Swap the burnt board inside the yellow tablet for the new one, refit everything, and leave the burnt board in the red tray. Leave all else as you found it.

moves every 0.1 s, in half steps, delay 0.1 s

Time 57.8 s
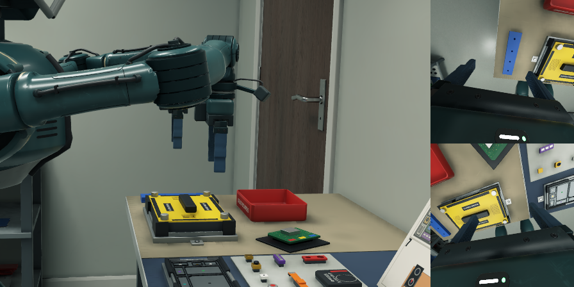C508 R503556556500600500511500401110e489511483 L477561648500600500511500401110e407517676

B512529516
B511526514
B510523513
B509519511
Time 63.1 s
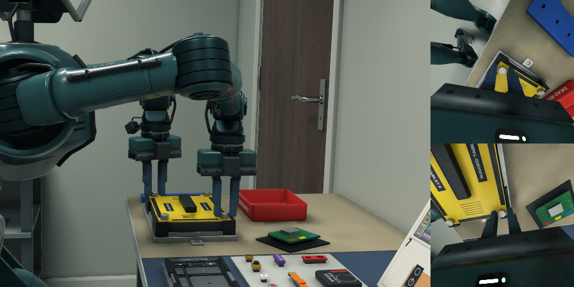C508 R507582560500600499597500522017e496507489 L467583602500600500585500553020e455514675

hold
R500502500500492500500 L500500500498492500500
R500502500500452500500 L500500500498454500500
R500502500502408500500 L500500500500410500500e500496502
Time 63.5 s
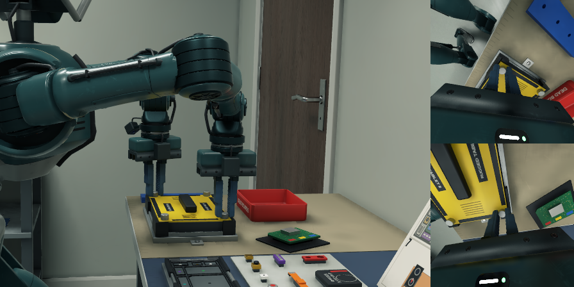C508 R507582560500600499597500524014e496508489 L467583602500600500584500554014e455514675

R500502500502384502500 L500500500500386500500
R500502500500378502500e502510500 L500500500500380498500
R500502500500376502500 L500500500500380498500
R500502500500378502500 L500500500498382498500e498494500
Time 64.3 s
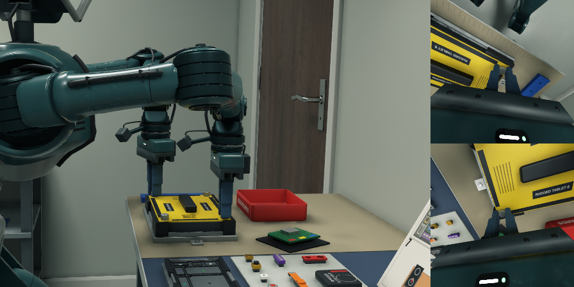C508 R507582560500600500472500596014e496512488 L467583602500600500445500583014e455513675

R500502500500378500500 L500500500498380498500
R500502500500378500500 L500500500500382498500
R500502500500378502500 L500500500500382498500e500494500
R500502500500378502500 L500500500498382498500
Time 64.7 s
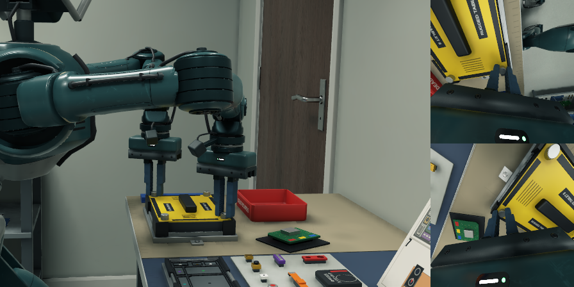C508 R507582560500600500409500541014e497513487 L467583602500600500401500513014e455513675

R500502500500378500500e500502500 L500500500498380498500
R500502500500378500500 L500500500500380498500
R500502500500380502500 L500500500500380498500e500494500
R502502500500380502500 L500500500500382498500
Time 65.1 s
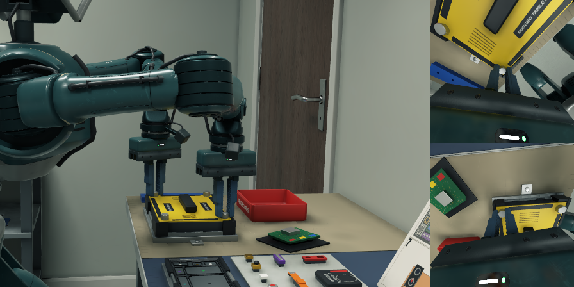C508 R507582560500600500410500456014e497514487 L467583602500600500425499433014e455512675

R502502500500378502500 L500500500500382498500
R502502500500378502500 L500500500500382498500e502496496
R502502500500380502500 L500500500500380498500
R502502500500380502500 L500500500500380498500
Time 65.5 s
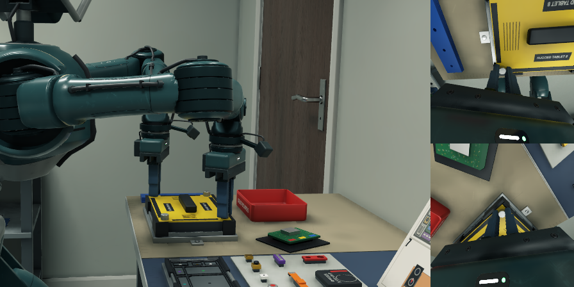C508 R507582560500600500476500403014e497516486 L467583602500600500501500400014e455512675

R502502500500378500500e500502502 L500500500500382500500e502496494
R500502500500378500500 L500500500500382500500
R500502500500380500500 L500500500498380498500
R500502500500388500510 L500500500498388498510e498494500
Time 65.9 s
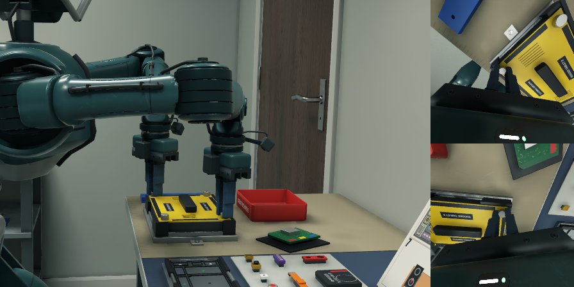C508 R507582560500600500559500419014e497517486 L467583602500600500576500435014e455511675

R500502500500428500509 L500500500500428500509
R500500500500472500500 L500500500500472500500
hold
R500500500500508500500 L500500500500508500500
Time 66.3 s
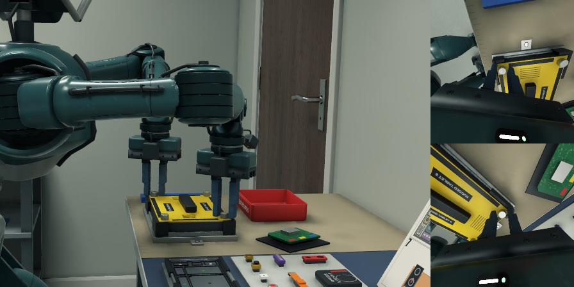C508 R507582560500600500592500461023e497518486 L467583602500600500599500483023e455510674

R502500500500548500500 L500500500500550500500
R502500500500592500500 L502500500500594500500
R500500500498616500500e500490502 L500500500502616502500
R498500500498622500500 L500500500502620502500
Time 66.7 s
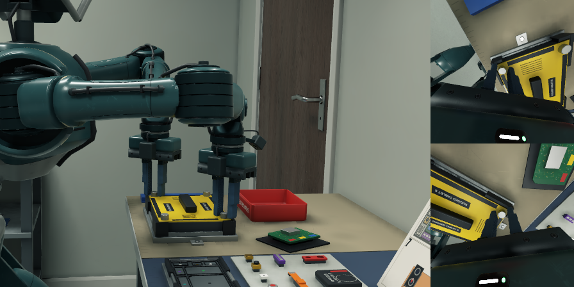C508 R508582560500600500574500433023e497518486 L467583602500600500588500452023e455511675

R500500500500622498500 L500500500500622502500e500500498
R500500500500622498500 L500500500500622500500
R500500500500622498500 L500500500500622500500
R500500500500622500500e500492502 L500502500500622502500e500502500
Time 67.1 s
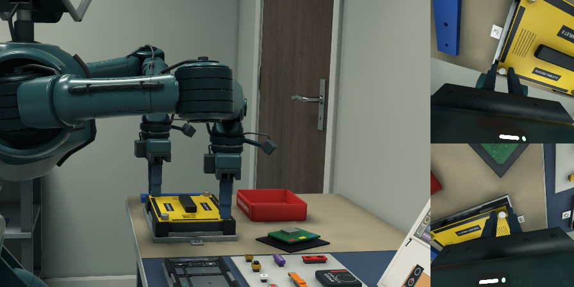C508 R507582560500600500496500400023e497516487 L467583602500600500519500402023e455511675

R500500500500622500500 L500500500502622502500
R500500500500622498500 L500500500502622500500
R500500500500622498500 L500500500500622500500
R500500500500620498500e500490502 L500500500500620502500e498500502
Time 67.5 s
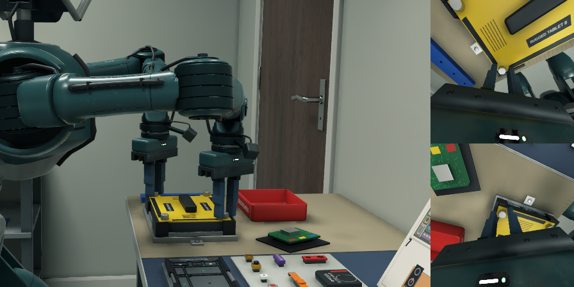C508 R507582560500600500421500439023e497515487 L467583602500600500437500422023e455512675

R500500500500620500500 L500500500502622502500
R500500500500622500500 L500500500502622500500
R500500500500622500500 L500500500500622500500e500502498
R500500500500622498500 L500500500500622502500
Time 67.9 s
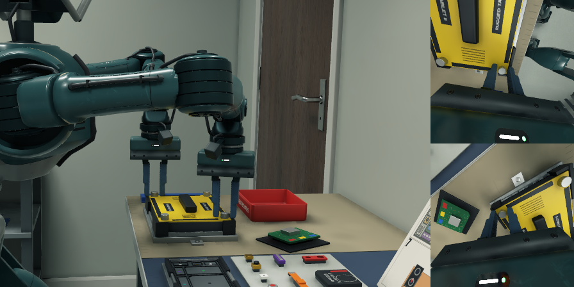C508 R507582560500600500402500522023e497514487 L467583602500600500400500499023e455513675

R500500500500622498500e498486502 L500500500502622502500
R500500500500622500500 L500500500502622500500e500498502
R500500502500622500500 L500500500500622500500
R500500500498622500500 L500500500500620502500
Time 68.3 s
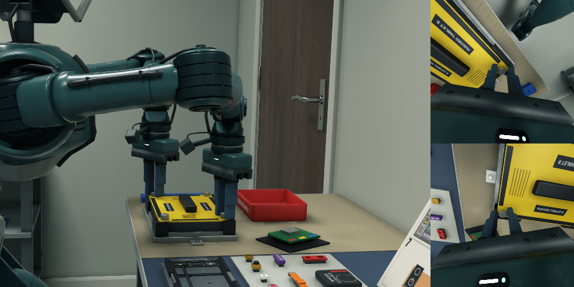C508 R507582560500600500454500589023e496512487 L467583602500600500435500576023e455513675

R500500500498620500500 L500500500500620502500e500502498
R500500500500620498500 L500500500500622502500
R500500500500622498500 L500500500500622500500
R500500498500622498500e498486504 L500500500500622500500e500500500
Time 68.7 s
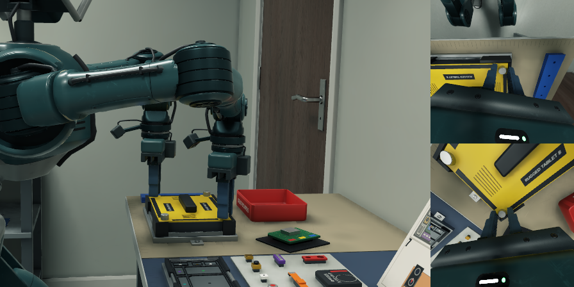C508 R507582560500600500538500592023e496510488 L467583602500600500516500599023e455513675

R500500500500622500500 L500500500500622500500
R500500500500614500485 L500500500502614500485
R500500500500574500500 L500500500502572500500
L500500500500528502500
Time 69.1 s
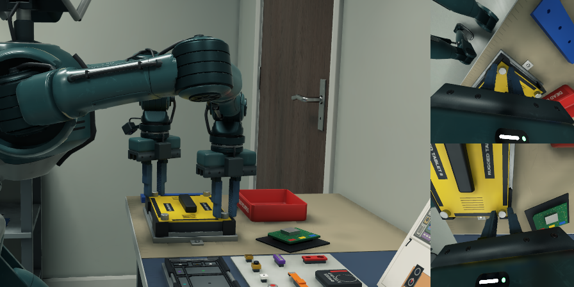C508 R507582560500600500595500531019e496508489 L467583602500600500585500552019e455514675

R500498500500504500500 L500500500
L500500500500500500500
hold
hold
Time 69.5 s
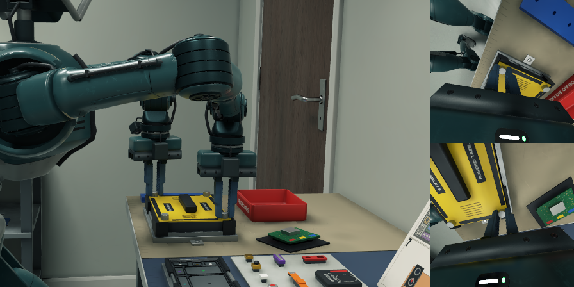C508 R507582560500600500598500519015e496508489 L467583602500600500591500541014e455514675

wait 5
R500496500500452500500 L500500500500452498500e500494498
R500496500500402500500 L500500500500402498500
R500496500500380500500e500506498 L500500500500380498500
R500498500500380502500 L500500500500380498500
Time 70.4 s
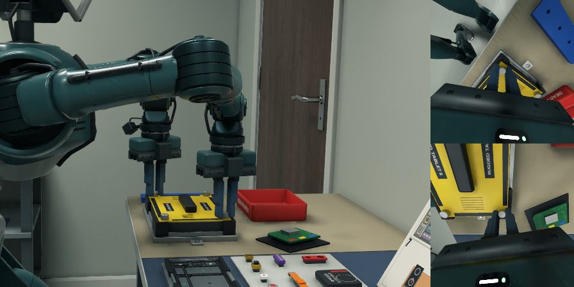C508 R507582560500600500587500550015e496509488 L467583602500600500573500569014e455514675

R500498500500380502500 L500500500500380498500e500494500
R500498500500378502500 L500500500500378498500
R500496500500378502500 L500500500500378498500
R500496500500378502500 L500500500500378498500e500494500
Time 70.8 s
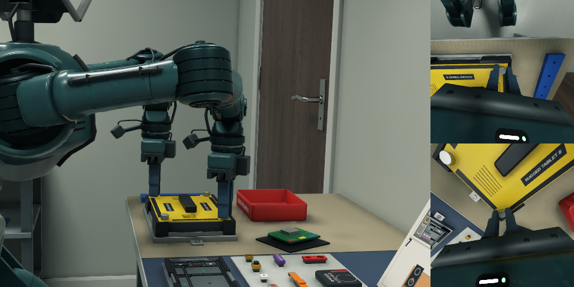C508 R507582560500600500517500598015e496511488 L467583602499600500494500600014e455513675

R500496500500378502500 L500500500500378498500
R500498500500378500500e500502498 L500500500500378498500
R500498500500378500500 L500500500500378498500
R500496498500378500500 L500500500500378500500
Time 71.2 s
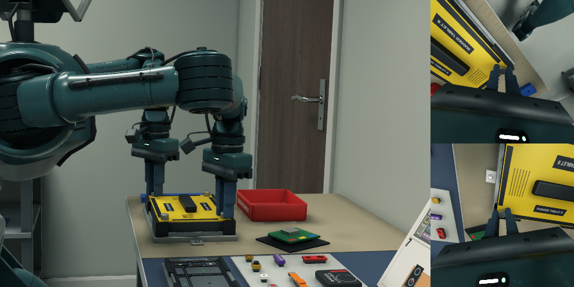C508 R507582560500600500436500576015e497513488 L467583602500600500420500560014e455513675

R500498498500380502500 L500500500500378500500e500496500
R500498498500380502500 L500500500498378498500
R500496498500378502500e500502500 L500500500500380498500
R500496498500378502500 L500500500500380498500
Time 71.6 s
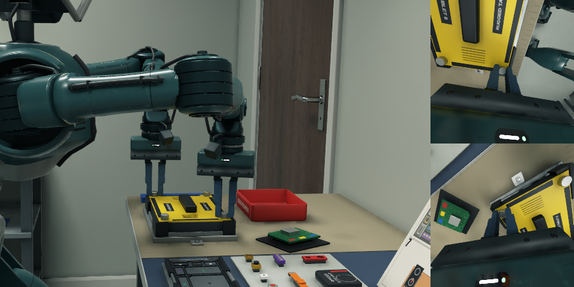C508 R507582560500600500400500500015e497515487 L467583602499600500403499476014e455512675

R500498500500378502500 L500500500500378498500e500494498
R500498500500378502500 L500500500500378498500
R500498500500378502500 L500500500500378498500
R500496500500378500500e500500498 L500500500500378498500e500496498
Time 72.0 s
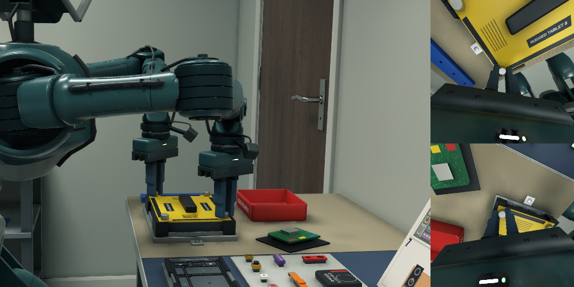C508 R507582560500600500436500423015e497516487 L467583602499600500456499410014e455512675

R502496500500378500500 L500500500500378498500
R502498500500378502500 L500500500500378498500
R502498500500380502500 L500500500500378498500e500494500
R502498500500380502500 L500500500500378498500
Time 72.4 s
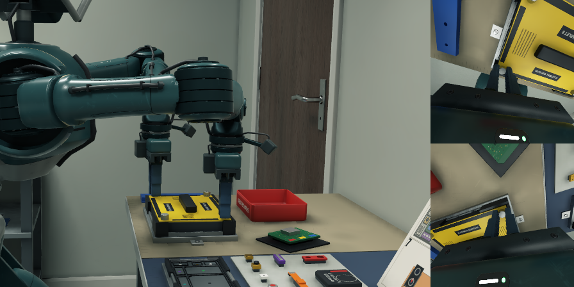C508 R507582560500600500519500402015e497517487 L467583602500600500541500409014e455512675

R502498500500378500500 L500500500500378498500
R500498500502386500510e500502500 L500500500500386500510
R500498500502426500509 L500500500500428500509
L500500500500472498500
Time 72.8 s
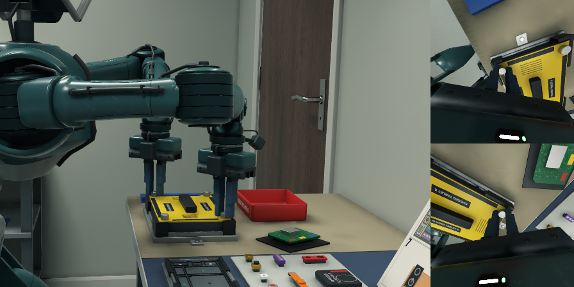C508 R507582560500600500586500449015e497518486 L467583602500600500596500471019e455511674

hold
R500500500498508500500 L500500500500508500500
R500500500498548500500 L500500500500548502500
R500500500500592500500 L500500500500592502500e498498500
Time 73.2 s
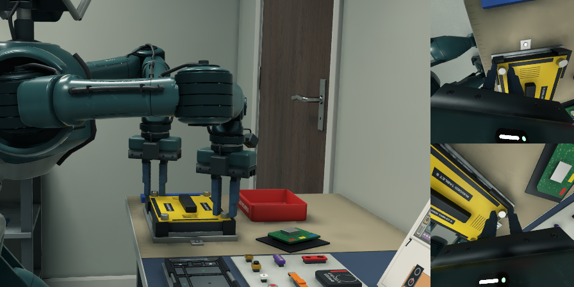C508 R507582560500600500591500459024e497518486 L467583602500600500598500481023e455511674

R500500500500616500500e498490498 L500500500500616500500
R500500500500622498500 L500498500500622500500
R500498502500622498500 L500498500500622502500
R500500500500622500500 L500500500502622502500e502502500
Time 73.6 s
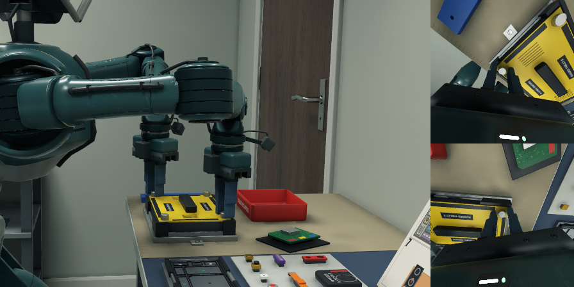C508 R507581560500600500539500408024e497516487 L467583602500600500559500419023e455511675

R500500500500622500500 L500500500502622500500
R500500500500622498500 L500500500500622500500
R500500500500622498500 L500500500500622502500e500502498
R500500500500620498500e498490498 L500500500502622502500
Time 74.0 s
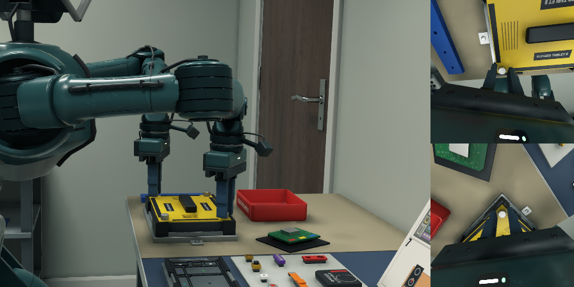C508 R507582560500600500454500411024e497516487 L467583602500600500476500403023e455512675

R500500500500622500500 L500500500502622500500
R498500500500622500500 L500500500500622500500
R500500500500622500500e500490502 L500500500500620502500e500500500
R500500500500620498500 L500500500502620502500
